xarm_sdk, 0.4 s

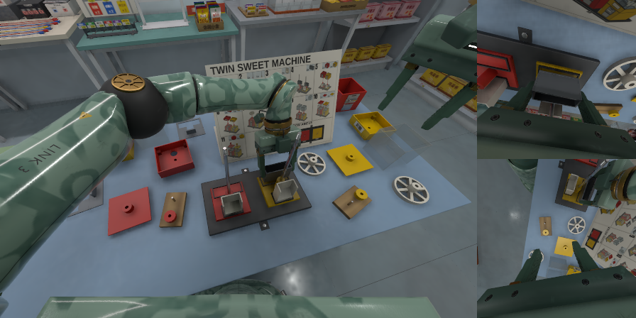R 420 -293 302, -1 1 -100, 72 69 0, 60. L 449 -112 71, -39 -11 -91, 26 -97 0, 79. Base. Head 0 54. Camera 177 0 496, 59 0 -81, 0 -100 0
right.set_servo_cartesian([420.5, -292.8, 301.6, -179.8, -1.0, 133.9])
right.set_gripper_position(465)
left.set_servo_cartesian([448.7, -111.7, 71.2, 179.8, 24.0, 14.8])
left.set_gripper_position(611)
base.move(0.0, 0.0, 0.0)
head.move(0.1, 53.9)

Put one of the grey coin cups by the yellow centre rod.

right.set_servo_cartesian([420.4, -293.0, 301.6, -179.8, -1.0, 133.9])
left.set_servo_cartesian([446.3, -112.3, 64.0, 179.8, 24.0, 14.8])
left.set_gripper_position(535)
base.move(0.0, 0.1, 0.0)
